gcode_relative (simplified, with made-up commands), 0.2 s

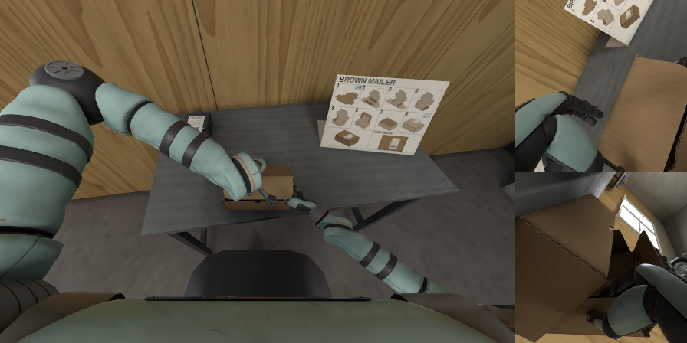R 391 -112 904, 99 13 -9, -11 97 20, 0, tips 14 36 103, 17 46 104, 3 48 105. L 365 4 976, 6 10 -99, -93 37 -2, 78, tips 13 6 105, 18 -85 105, 3 -85 105. Base. Head 0 53. Camera 99 -1 1423, 55 0 -83, 0 -100 0

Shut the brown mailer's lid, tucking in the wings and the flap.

T2 G91 G1 X-0.1 Y0.1 Z-6.2 A0.0 B0.0 C0.0 S77.6
